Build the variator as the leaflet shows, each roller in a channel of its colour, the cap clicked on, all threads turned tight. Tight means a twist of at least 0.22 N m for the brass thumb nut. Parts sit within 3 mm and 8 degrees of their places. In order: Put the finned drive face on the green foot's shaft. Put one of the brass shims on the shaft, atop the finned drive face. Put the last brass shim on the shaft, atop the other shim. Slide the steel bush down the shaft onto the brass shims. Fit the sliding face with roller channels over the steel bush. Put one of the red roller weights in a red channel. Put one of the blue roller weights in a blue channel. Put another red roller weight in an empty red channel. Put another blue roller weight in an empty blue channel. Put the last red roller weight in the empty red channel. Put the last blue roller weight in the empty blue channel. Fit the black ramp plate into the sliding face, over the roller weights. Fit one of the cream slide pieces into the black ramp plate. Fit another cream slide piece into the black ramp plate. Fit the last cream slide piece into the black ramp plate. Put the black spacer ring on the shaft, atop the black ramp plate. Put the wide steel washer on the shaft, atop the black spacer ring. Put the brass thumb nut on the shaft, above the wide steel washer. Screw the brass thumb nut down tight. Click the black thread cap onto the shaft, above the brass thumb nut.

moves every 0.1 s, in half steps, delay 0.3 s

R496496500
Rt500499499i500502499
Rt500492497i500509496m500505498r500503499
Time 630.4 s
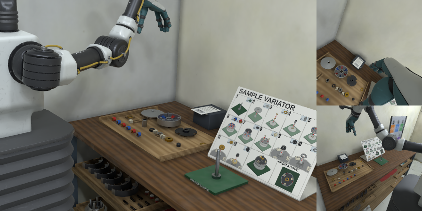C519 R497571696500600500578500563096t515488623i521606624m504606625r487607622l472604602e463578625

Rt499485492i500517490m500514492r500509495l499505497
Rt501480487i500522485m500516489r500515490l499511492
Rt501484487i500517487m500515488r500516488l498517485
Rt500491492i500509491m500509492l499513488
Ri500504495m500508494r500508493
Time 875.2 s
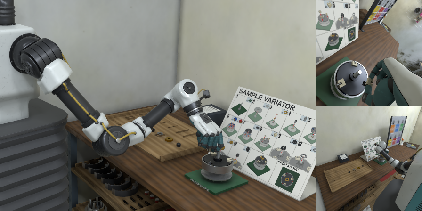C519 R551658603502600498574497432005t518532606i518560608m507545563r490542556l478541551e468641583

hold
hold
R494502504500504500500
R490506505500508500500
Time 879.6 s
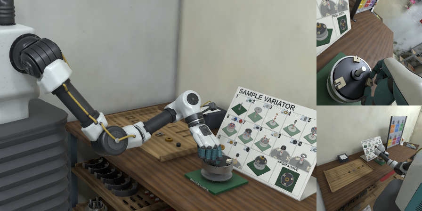C519 R550668603501600498559498420014t517527606i517567608m506544574r490540566l479540559e466643587

R465474572502456498500t500495500i500505500
R458486587504446496500
R456496593504444496500
R458502593504444496500
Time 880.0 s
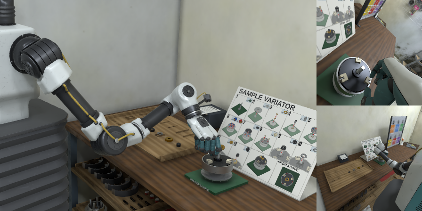C519 R547661611503600499572497431016t517525606i517569608m506544574r490540566l478539560e464644589

R458504593504444498500
R458506593506442498500
R458504593506442498500
R458504595506442498500
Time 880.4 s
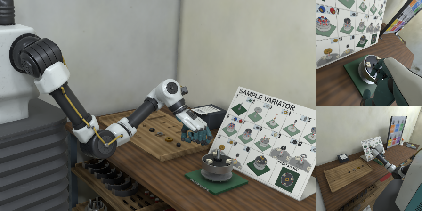C519 R539661627505600503591497458022t517521606i517573608m506544574r490540566l478539560e456648594

R458504595506444498500
R458506595506444500500
R458504593506444500500
R458504593506442500500
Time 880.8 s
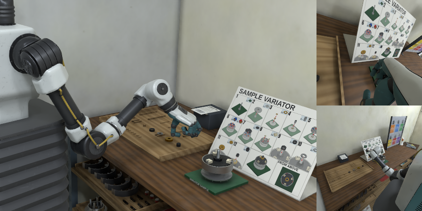C519 R531663646503600508600497497022t517521606i517573608m506544574r490540566l478539560e447652601

R458504593506442502500
R460504594506442502500
R460504596506444502500
R460504596506444502500
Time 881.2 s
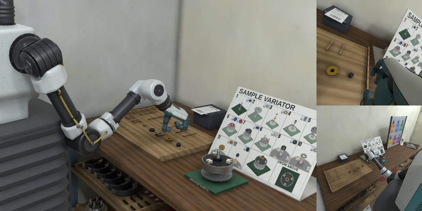C519 R523664664499599511594497535022t517521606i517573608m506544574r490540566l478539560e442652609

R458504595506442504500
R460502594506442504500
R460504594504444504500
R460506596504444504500
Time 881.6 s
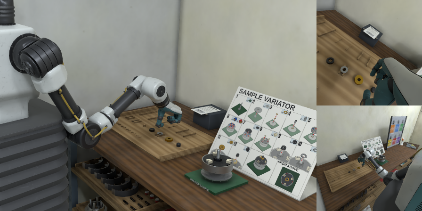C519 R514666686491599513570497572022t517521606i517573608m506544574r490540566l478539560e441648620

R460512594504446504500
R462518588502448504500
R469528570502458504500
R479536543502474502500
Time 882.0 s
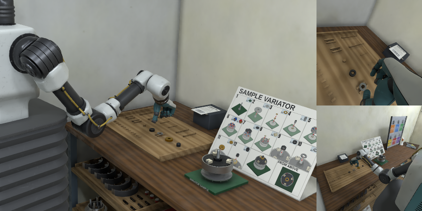C519 R507667702484598510542497591022t517521606i517573608m506544574r490540566l478539560e444642627

R489534517500488500500
R496518504
R498504500
R498498498
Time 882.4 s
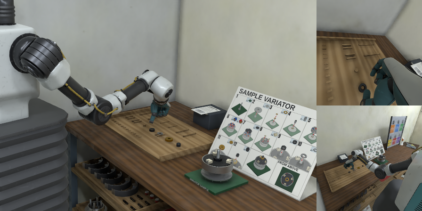C519 R501674714480598506518497598022t517521606i517573608m506544574r490540566l478539560e449634635

hold
R498500500
R498516500
R500534500
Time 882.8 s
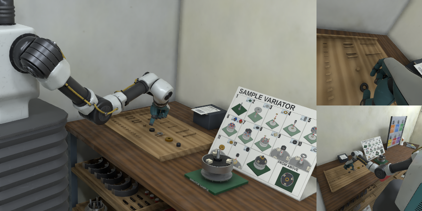C519 R501676714480598506517497598022t517521606i517573608m506544574r490540566l478539560e449633635

R500546500
R500544500t500505500i500495500
R498530500
R496514500i500495500
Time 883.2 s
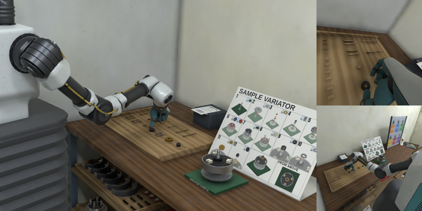C519 R502682714480598506517498598022t517521606i517573608m506544574r490540566l478539560e450633635

Ri500495500
R496500500t500501500i500495500
Rt501502501i501495500
Rt501503500i500500499
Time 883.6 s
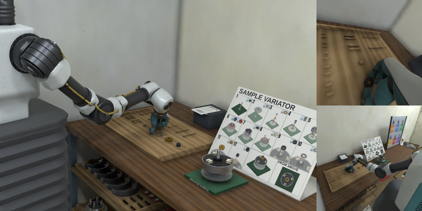C519 R502686714481598506517497598014t517526606i517566608m506544574r490540566l478539560e450633635

hold
Rt500501499i501497498
Rt500503499i501493498m500500497r500500498l501501498
Rt500504499i501492498r500500497
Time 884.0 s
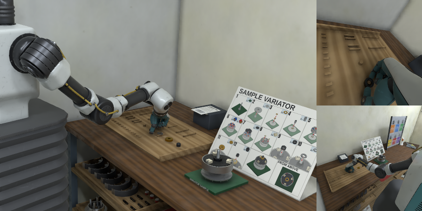C519 R502686714481598506517497598012t518527606i518565608m506544574r490540566l478539560e450633635

Rm500500497r500500497l501501497
Rt500505498i501493497m500500497r500500497
Rm500500497r500500497l500500498
Rm500500497r500500497l500500498
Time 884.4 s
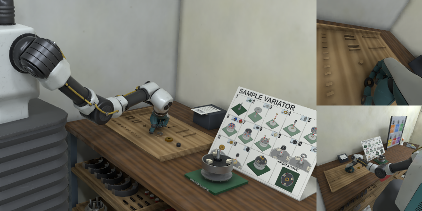C519 R502686714481598506517497598010t518528606i518563608m506544571r490540563l479540557e450633635

hold
Rm500500497r500501497l500501498
hold
R498488496m500500497r500501497l500501498
R503466490
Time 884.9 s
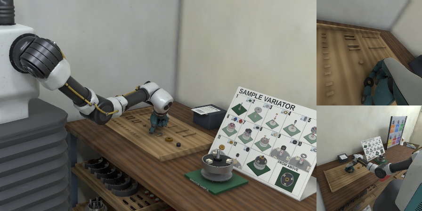C519 R502686714481598506517497598010t518529606i518564608m506544567r490540560l479540555e450633635

R518446463t499503498i501493497m500501498r500501498l500501498
R539442426502498500500t499501499i501495498
R553448395m500501501r500501501l501500500
R564452380500496502500
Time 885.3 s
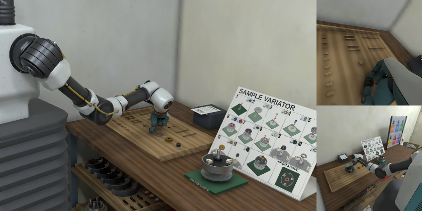C519 R502684714480598506517498598010t518529606i518564608m506544564r490541557l478541552e450634635

R566456378500494502500t500502499i501494498m500500501
R566458378t500503498i501493497r499501500
R557460392500496500500t500504498m500500499r499501499
R544466413i501492497l500500499
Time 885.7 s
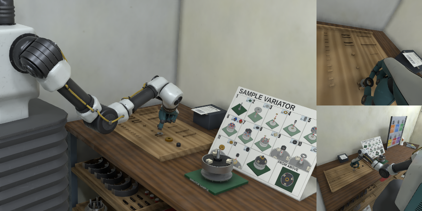C519 R512674696480598507516497599011t517529606i518564608m506545564r490542557l479541552e456638623

R526478446i501493497m500500499r500500499
R512488475498498502500t500501498i501495498
Rt500501499i501496499m500500501r500499501l500500501
Rm500499502r500499502l500499502
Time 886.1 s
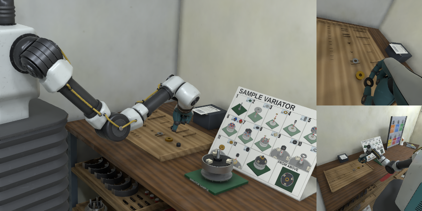C519 R525666673480598506513496599010t517529607i518564608m506545564r490543557l479541551e468638605

Rt499501499m500499503
Rr500500502 B501500498
B505500488
B513499472
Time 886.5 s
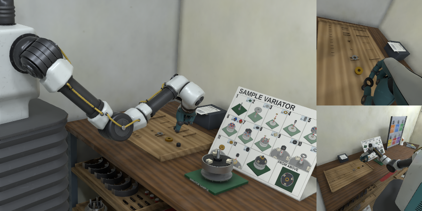C519 R526666672479598505513497599011t518528606i518564609m506544565r490542558l478541552e469637605

B520498457
B522497453
B519498459
B511499476
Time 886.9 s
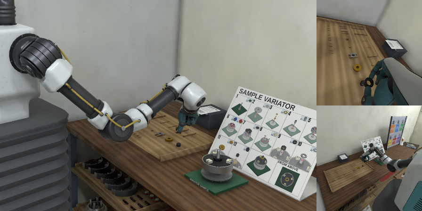C519 R529665667480598506517497599010t517528606i518564609m506544566r490542559l478540553e471637603

R490492497500500498500
hold
hold
hold
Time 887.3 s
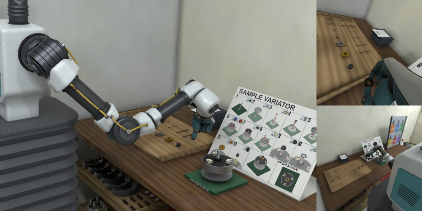C519 R542667655480598508528498596010t517528606i518564609m506544566r490542559l478540553e475637597

hold
hold
hold
hold
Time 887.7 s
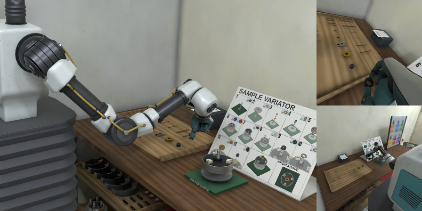C519 R540665654481598508528497596010t517528606i518564609m506544566r490542559l478540553e474637597

hold
hold
R498494498
R505488480
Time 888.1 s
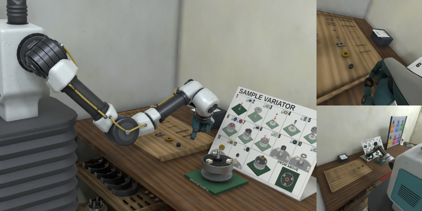C519 R541666655481598508528497596010t517528606i518564609m506544566r490542559l478540553e474637597

R513476459500498500500
R525464427
R532452408500498500500
R535448394500496500500
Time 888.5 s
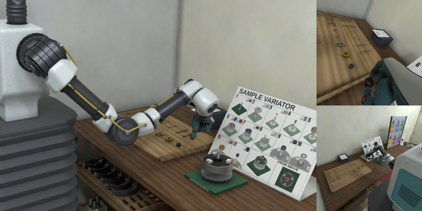C519 R542665652481598508528497596010t517528606i518564609m506544566r490542559l478540553e476636594

R537446392
R537446392500496500500
R537446394
R530460404500496500500
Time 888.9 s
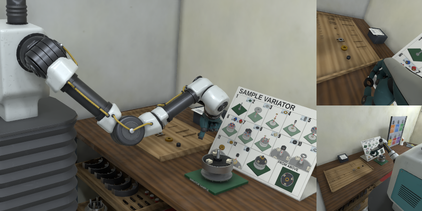C519 R548658637481598508526497597010t517528606i518564609m506544566r490542559l478540553e481631583

R525476420
R515506451
R506526476
R498526494
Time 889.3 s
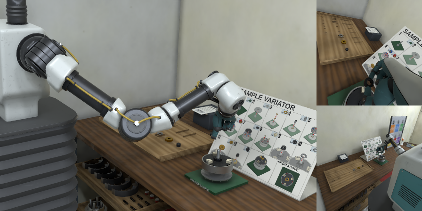C519 R556648616481598508524497597010t517528606i518564609m506544566r490542559l478540553e487621571

hold
Rt501501499i500496498l501500501
hold
hold
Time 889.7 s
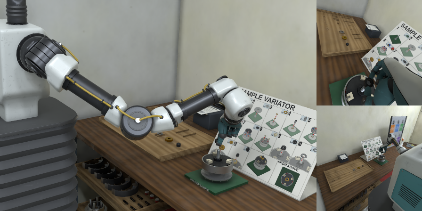C519 R558652609480598508523497597010t517528606i518564609m506544566r490542559l478540553e488619569

R500514502
R504530502
R502534502
R500524500
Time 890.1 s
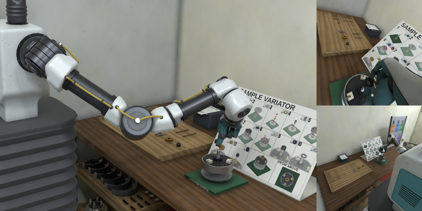C519 R558652609480598507523497597011t518528606i518563608m506544566r490542560l479540554e487619569

R496522500
R496524502
R496528502
R496530500
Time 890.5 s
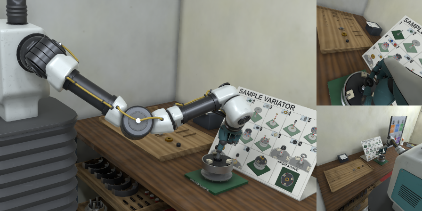C519 R559659609480598507523497597011t518528606i518563608m506544566r490542560l479540554e487621571

R496520500
hold
hold
hold
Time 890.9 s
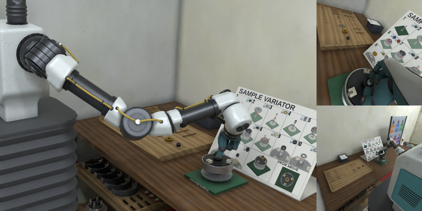C519 R559664609480598508523497597011t518528606i518563608m506544566r490542560l479540554e487621572

hold
hold
hold
R496494502
hold
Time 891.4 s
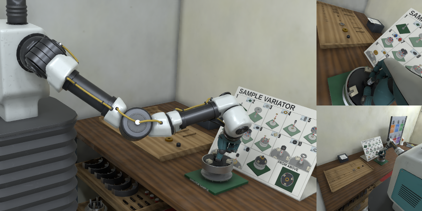C519 R559666609480598507523497597011t518528606i518563608m506544566r490542560l479540554e487622572

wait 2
Ri500498499
Rt500501500i500499500
Rt500498500i500502500
Rt500495501i500504500
